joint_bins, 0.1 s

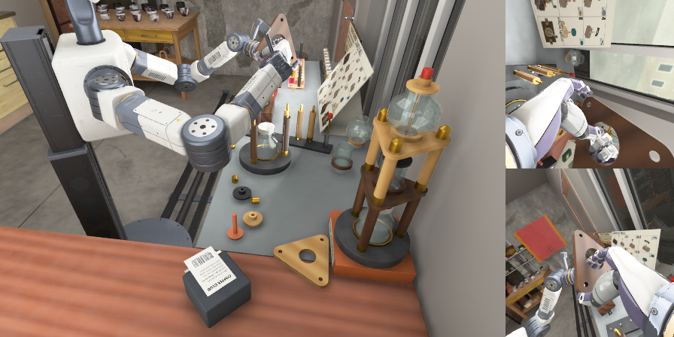R joints 85 61 -74 102 144 -28 18, 565 -111 393, -16 95 -28, 95 23 21, 57, tips 15 9 124, 24 82 125, 7 81 125, -10 43 56, -22 42 51. L joints 57 12 -37 90 59 -49 130, 662 -91 358, 16 -94 28, -69 10 71, 73, tips 14 -3 124, 24 -91 126, 6 -91 125, -10 -40 66, -22 -39 59. Torso joints 636. Base. Camera 131 -1068 710, 30 73 -61, 93 -38 0

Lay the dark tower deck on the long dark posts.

128 128 128 128 128 128 128 113 128 128 128 128 128 128 128 128 128 128 128 128 128 128 128 128 128 128 128 128 128 128 169 128 128 128 128 128 128 128 128 128 128 128 128 128 128 128 128 128 128 128
